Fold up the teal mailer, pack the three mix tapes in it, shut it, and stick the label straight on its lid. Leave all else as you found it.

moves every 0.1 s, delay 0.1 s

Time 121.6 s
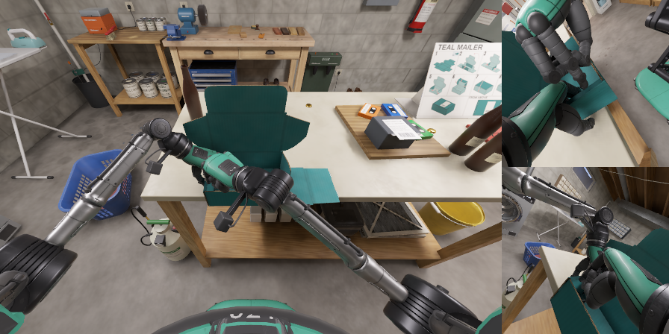C548 R472598327461586534435449556000t521544580i518547624m506544574r490541566l478539560e574599256 L469615338501600500400501499026t515474625i521432625m504432626r488432622l473430609e408584269 E500545

R503486502i501494497
R512477501499498499500
R524476500499495499500i499503501
R540482500498492497500i499505502
R550487500498490497500i499505502
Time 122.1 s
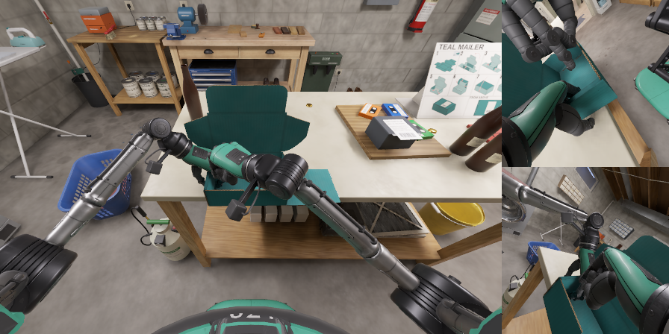C548 R479590327462587530432451555000t521543580i518544623m506544574r490541566l478539560e578596259 L470615338501600500400501499026t515474625i521432625m504432626r488432622l473430609e409584268 E500545

R555490501497490497500i500502501
R556492502497490496500i500501500
R556494504497490495500
R555496506497490495500
R555497507496490495500i500499500
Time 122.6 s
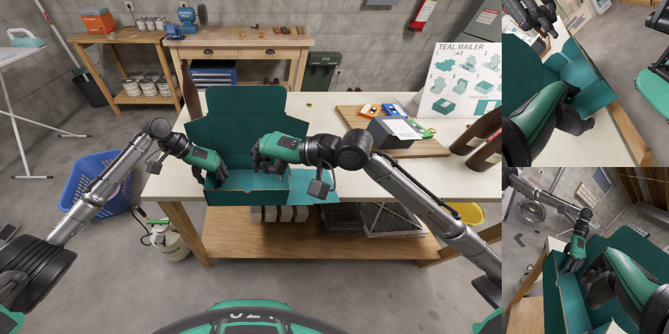C548 R507586328464591520420459544000t521544580i517548624m506544574r490541566l478539560e603581258 L469615338501600500400501499026t515474625i521432625m504432626r488432622l473430609e408584268 E500545

R555497508496490495500
R554497508497491495500i500499500
R548498507498492495500i500501500
R532499505498495496500
R516500502499497498500
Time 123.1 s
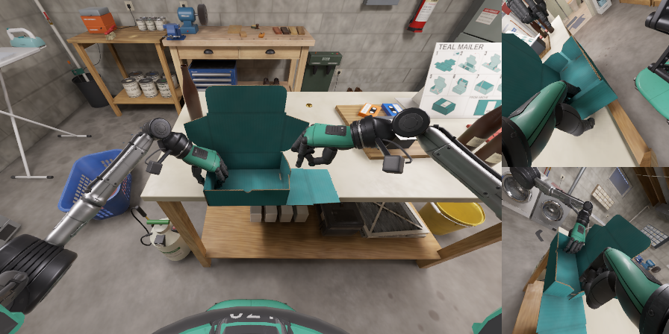C548 R533584331470595511411468533000t521544580i518547624m506544574r490541566l478539560e614569254 L469615338501600500400501499026t515474625i521432625m504432626r488432622l473430609e408584268 E500545

R506500501
Ri500502501
hold
hold
Rt505511507i502506502m499498493r500498494l501499495
